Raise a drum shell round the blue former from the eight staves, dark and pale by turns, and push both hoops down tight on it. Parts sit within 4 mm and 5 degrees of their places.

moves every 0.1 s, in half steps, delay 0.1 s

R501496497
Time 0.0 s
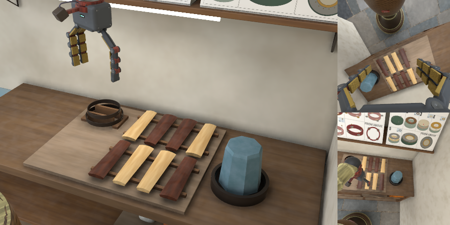C531 R459609474500600500427500569132e401495398

B503500500
R500498496 B510501500
B518502500
B527503500
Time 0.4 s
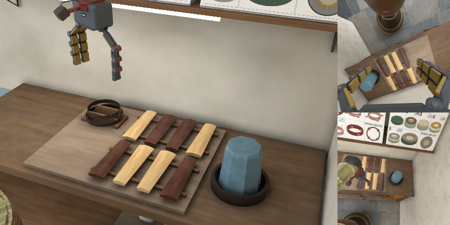C531 R460608475501600500427500569132e402495399

B533504500
B536505500
B537505500
B534504500
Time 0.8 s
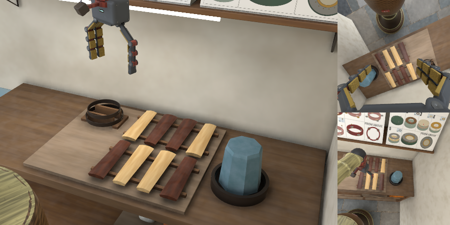C531 R469609487500600500427500569132e410495410

B529503501
R498494492 B521502501
B512501500
hold
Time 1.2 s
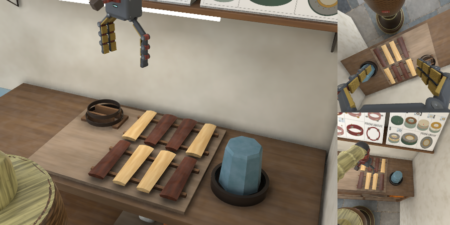C531 R475609496500600500427500569132e417495418

hold
hold
hold
hold
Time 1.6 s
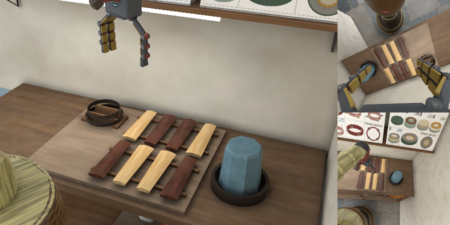C531 R475608495500600500427500569132e417495419

hold
hold
hold
R500498496
